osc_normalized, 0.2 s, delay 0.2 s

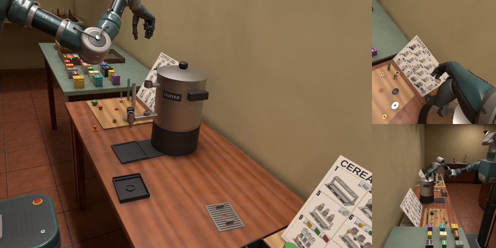R 626 -33 417, 1 -1 -100, 93 36 1, 53, tips 15 13 124, 24 81 125, 6 81 125, -10 40 66, -21 39 60. Base. Camera 112 -1247 656, 50 74 -45, 86 -50 12

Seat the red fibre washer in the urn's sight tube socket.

[0.000, 0.000, 0.000, 0.000, 0.000, 0.000, -0.10, 0.000, 0.000, 0.000, 0.000, 0.000, 0.000, 0.000, 0.000, 0.000, 0.000, 0.000, 0.000, 0.000, 0.000, 0.000, 0.025, 0.335, -0.073]
